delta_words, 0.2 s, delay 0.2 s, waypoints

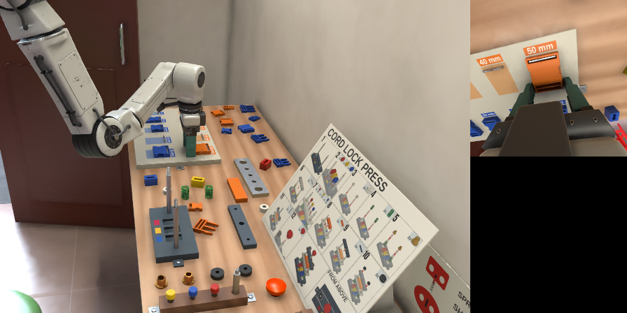R -104 651 1257, 0 100 0, 21 0 -98, 63. Base. Camera 681, 3 47 88, 100 -6 0

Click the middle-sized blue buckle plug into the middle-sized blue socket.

R up 20 tipaway 0 close 8 B500500500
